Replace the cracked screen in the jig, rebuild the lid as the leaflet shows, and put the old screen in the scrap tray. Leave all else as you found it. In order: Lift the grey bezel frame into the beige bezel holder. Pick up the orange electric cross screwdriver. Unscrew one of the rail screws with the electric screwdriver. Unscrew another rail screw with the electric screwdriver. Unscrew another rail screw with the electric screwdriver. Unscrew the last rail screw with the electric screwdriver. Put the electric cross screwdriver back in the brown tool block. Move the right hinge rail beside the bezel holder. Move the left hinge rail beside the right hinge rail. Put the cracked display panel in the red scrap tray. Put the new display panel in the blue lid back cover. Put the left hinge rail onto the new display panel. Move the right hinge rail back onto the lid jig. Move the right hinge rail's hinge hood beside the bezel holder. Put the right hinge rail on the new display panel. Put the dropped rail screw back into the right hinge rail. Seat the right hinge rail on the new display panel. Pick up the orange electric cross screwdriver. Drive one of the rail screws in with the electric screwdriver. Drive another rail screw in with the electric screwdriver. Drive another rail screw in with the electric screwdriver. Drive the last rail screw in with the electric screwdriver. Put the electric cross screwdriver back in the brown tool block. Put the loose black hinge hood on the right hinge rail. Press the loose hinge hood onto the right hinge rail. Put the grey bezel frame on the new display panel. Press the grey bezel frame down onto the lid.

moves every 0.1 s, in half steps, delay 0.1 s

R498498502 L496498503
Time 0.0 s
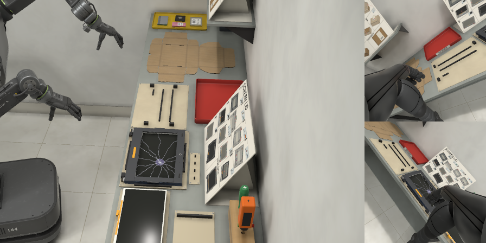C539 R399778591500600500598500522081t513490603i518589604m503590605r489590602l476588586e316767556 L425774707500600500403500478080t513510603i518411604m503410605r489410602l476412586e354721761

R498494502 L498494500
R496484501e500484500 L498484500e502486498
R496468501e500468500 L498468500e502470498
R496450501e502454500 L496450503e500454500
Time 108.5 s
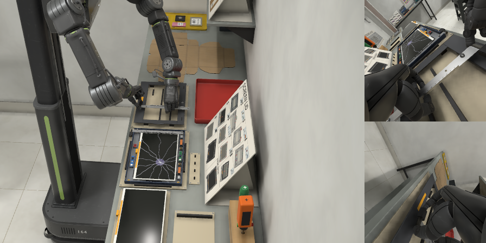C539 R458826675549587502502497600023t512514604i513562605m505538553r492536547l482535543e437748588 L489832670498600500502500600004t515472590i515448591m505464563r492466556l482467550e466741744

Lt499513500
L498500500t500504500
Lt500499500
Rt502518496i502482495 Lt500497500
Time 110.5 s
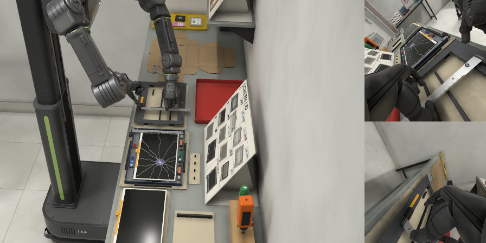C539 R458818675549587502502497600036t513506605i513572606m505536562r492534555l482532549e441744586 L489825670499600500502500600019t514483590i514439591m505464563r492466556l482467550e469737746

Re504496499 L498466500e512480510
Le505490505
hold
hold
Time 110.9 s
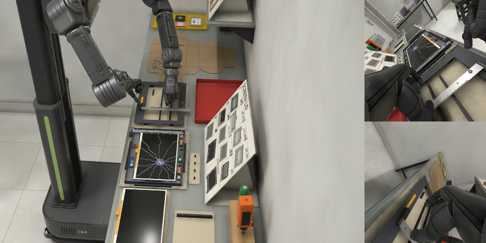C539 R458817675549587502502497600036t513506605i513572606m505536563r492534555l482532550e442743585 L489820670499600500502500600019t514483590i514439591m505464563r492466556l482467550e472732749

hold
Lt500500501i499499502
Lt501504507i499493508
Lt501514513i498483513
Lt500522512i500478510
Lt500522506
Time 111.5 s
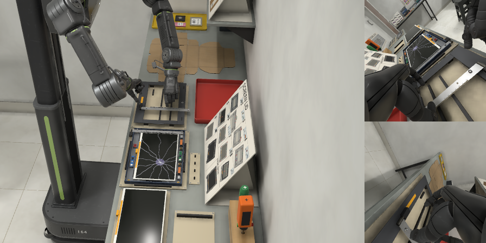C539 R458817675549587502502497600036t513506605i513572606m505536563r492534555l482532550e442743585 L489820670499600500502500600034t515491601i512426603m505464563r492466556l482467550e472732749

Lt498514500i501490499
Lt498507499i500495499
Lt499503499
hold
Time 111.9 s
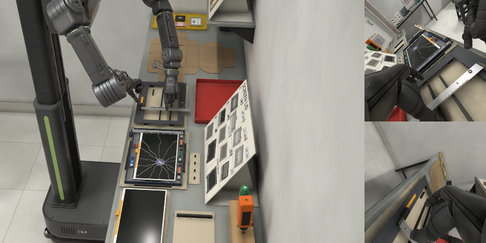C539 R458817675549587502502497600036t513506605i513572606m505536563r492534555l482532550e442743585 L489820670499600500502500600058t513509603i513412604m505464563r492466556l482467550e472732749

hold
Rt500498500i500503500
Rt500493500i500509500
Rt500487500i500514499
Rt500486499i500513498
Rt500490498i500508498
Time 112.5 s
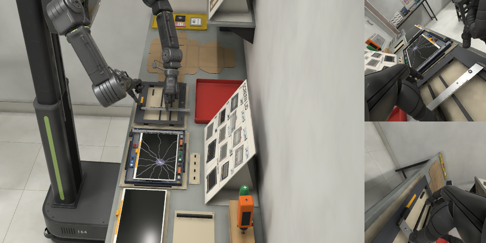C539 R458817675549587502502497600051t513497605i513584605m505536563r492534555l482532550e442743585 L489820670499600500502500600061t513511603i513411604m505464563r492466556l482467550e472732749

hold
hold
Rt500499500
hold
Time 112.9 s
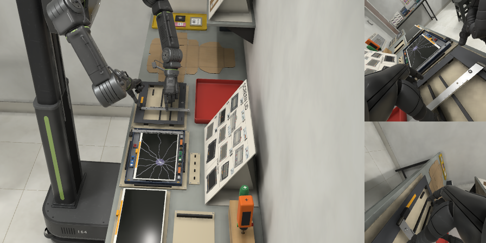C539 R458817675549587502502497600060t513490603i513589604m505536563r492534555l482532550e442743585 L489820670499600500502500600061t513511603i513411604m505464563r492466556l482467550e472732749

hold
R495498472 L493494507
R491498441 L491490516
R486498405 L488486523
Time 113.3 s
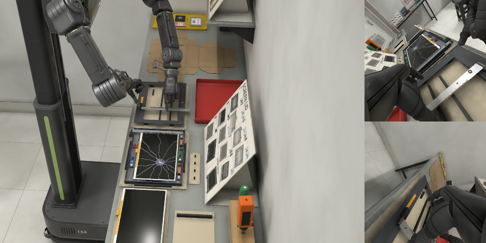C539 R458817674549587502502497600061t513490603i513589604m505536563r492534555l482532550e441743584 L489820670499600500502500600061t513511603i513411604m505464563r492466556l482467550e472732749

R482498381 L486484523
R481500367 L472486524499500494500
R484498363498500502500 L453488521499500486500
R497498366498500509500 L426492516499502472500e442540562
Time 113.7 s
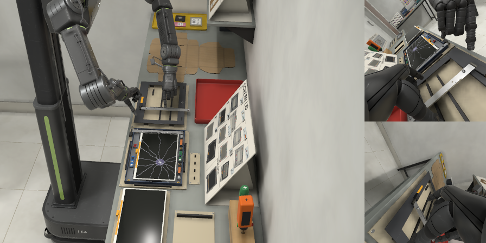C539 R456816655549587502502497600060t513490603i513589604m505536563r492534555l482532550e431736571 L487818674500600500502500600061t513511603i513411604m505464563r492466556l482467550e472730754

R515498377499500516500 L408494511497502462500e402578572
R544498412499500529500 L402498508497500454500
R569498446499502539500 L401500506497500450500t500498501i500502501
R589498475499502547500 L401502492497500450500
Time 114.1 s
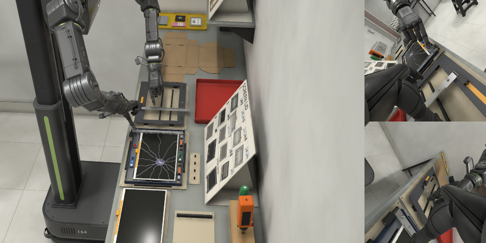C539 R458817635542591502502497600060t513490603i513589604m505536563r492534555l482532550e426724561 L473817676518598499504500600061t513511603i513411604m505464563r492466556l482467550e458739765

R597498488497502549500t500502501i500496502 L401502474497500452500t500495501i500505501
R601498495497502549500t500503501i500493502 L415502437497500462500i500504501
R596500500496502545500t500509502i500486503m500500498r500500499l500501499 L435504402497500472500t500499500i500501500
R577508518496502533500t500503501i500499500m499500500r500500501l500501500 L456504376497500484500t500496500i500504500
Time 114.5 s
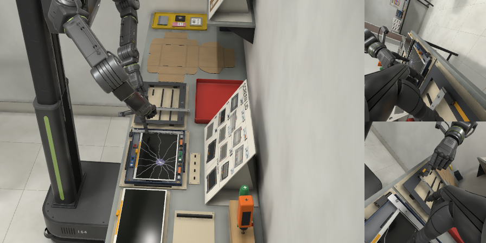C539 R472817632515599502503498600057t513491604i513585605m505536563r492534555l482532550e449713569 L458817672543590498504501600054t513506604i513416605m505464563r492466556l482467550e437753766

R553518533496500521500t500505499i500500496 L470506365t500495501i500505501m500500499e487546378
R528516531t500506495i500498489m500500501r500500501l500500501 L480504363497500496500t500487502i500513502m500500498r500500498l500500499e496534372
Rt500510489i500495489 L483504369t500496500i500504500m500499500r499500500l501500500e499522374
R501502508t500511487i500492488 L485502389t500498499i500502499m500500501
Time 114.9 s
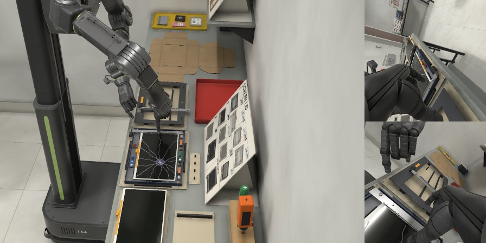C539 R482820635499600500504500600042t513500603i513574601m505536562r492534556l482533550e464711583 L453818647550587497503502600042t513498605i513424606m505464562r492466555l482467550e433763742

Rt500510490i501491493 L486500413t500500499i500499499m500500501r500500501l500500501
Rt500511495i501490496 L490500447t500497500i500503500
Rt501510498i501491499 Lt500496500i500505500
Rt500506498i500496498m500500499r500500499 Lt500489500i501512500m500500498r500500498l500500498
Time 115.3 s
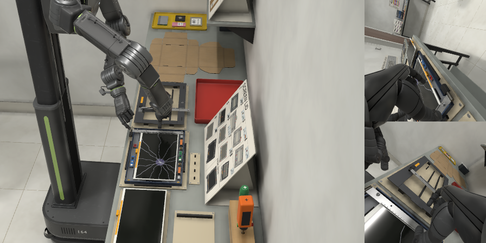C539 R482820636500600500504500600024t513514591i514564592m505536562r492534556l482533550e464711584 L451819633550587497503502600039t513497605i513426605m505464563r492466556l482467550e432764730

Rt500500499i500498500m500501500 Lt499500500i500501500m499500500r500499500l501500500
Rt500499500i500499500m500501500 L498498502498500500500t500501500i500497500r500500501
Rt500500501m500500501 Lt500504500m500500501r500500501l500500501
Rt500503500
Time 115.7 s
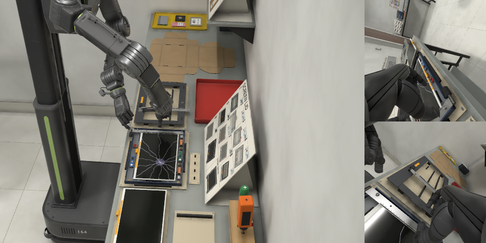C539 R482820636500600500504500600019t514517590i514560591m505537562r492534555l482533550e464711584 L451819633550587496503503600035t513494605i513428606m505464562r492466556l483467550e432764730

Rt500504499i501495498m500499499l500500499 L498504500
Rt500502500i500499500m500500499l501500500 L498520500
Ri500501500 L498536500
Rr500500501l500500501 L498550502500502500500
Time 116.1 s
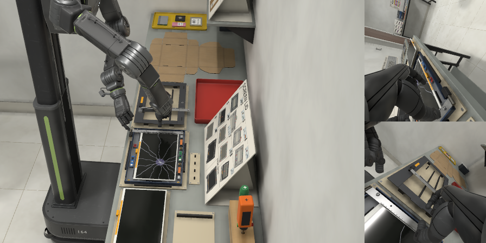C539 R482820636500600500504500600015t514520590i514557591m505537562r492534555l482533550e464711584 L451821632550587496503503600037t513495605i513427605m505464562r492466556l482467550e431764730

Rm500500501 L498554502
L500550502
R498498502 L498538500
L498522500
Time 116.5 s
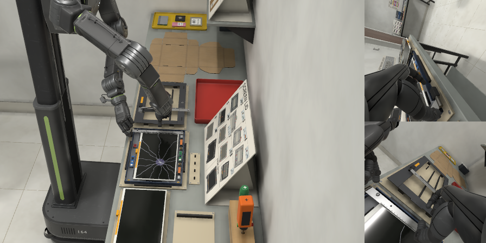C539 R482820636500600500504500600016t513520591i514560591m505537562r492534556l482533550e464711584 L451829632550587496504503600037t513495605i513427605m505464562r492466556l482467550e429765728

hold
L498502502
Lt500498500i500503500
Lt500496500i500505500
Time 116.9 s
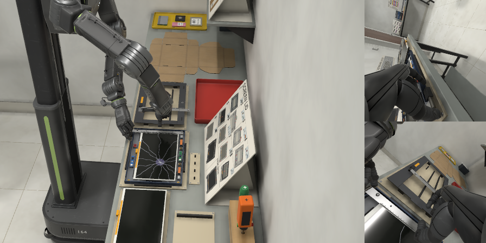C539 R482820636500600500504500600016t513520591i514560591m505537563r492534556l482533550e464711584 L451831632550587495504503600036t513494605i513427605m505464562r492466556l482467550e428765726

hold
Lt500496500i500505500
Lt500497500i500505500
Lt500497500i500505500
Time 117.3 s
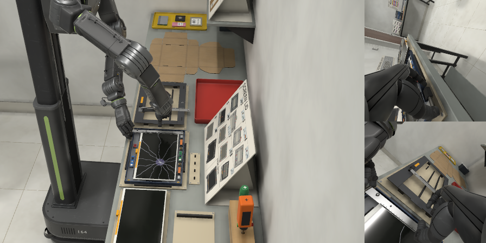C539 R482820636500600500504500600016t513520591i514560591m505537563r492534556l482533550e464711584 L451831632550587495504503600029t513490605i513434605m505464562r492466556l482467550e428765726

Lt500496500i500505500
Lt500501500i500505500
Li500505500
Lt500496499i500504499
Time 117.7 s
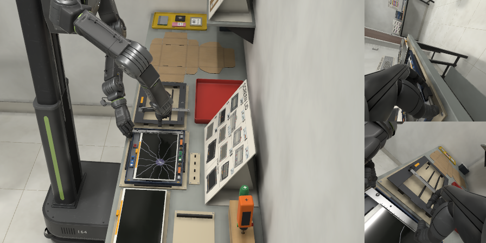C539 R482820636500600500504500600016t513520591i514560591m505537563r492534556l482533550e464711584 L451831632550587495504503600026t513490605i513438606m505464562r492466556l482467550e428765726

Lt501485498i501511497m500500498r500500498l501500498
Lt501476496i502518495m500500497
L498496502t501476495i502520494r500500497
L498488502t501476495i503522494m500500497l501500498
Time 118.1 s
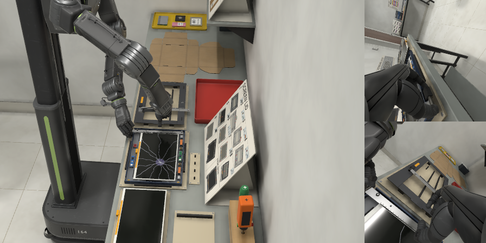C539 R482820636500600500504500600016t513520591i514560591m505537563r492534556l482533550e464711584 L451831632550587495504503600023t513487604i512439605m505463560r492466554l483467549e428765726

L498478502i503522493m500500497r500500498
L500468502r500500498l500500498
L502460502m500500497r500500498l500500498
L502456502
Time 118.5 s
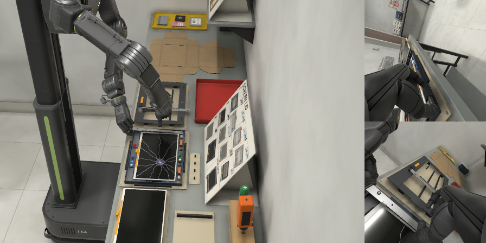C539 R482820636500600500504500600016t513520591i514560591m505537563r492534556l482533550e464711584 L451828632550587495504503600023t513487605i512440605m505463557r492467551l483467547e429765728

L502458502m500500498r500500498l500500498
L502472502m500500498r500500498
L500484502
hold
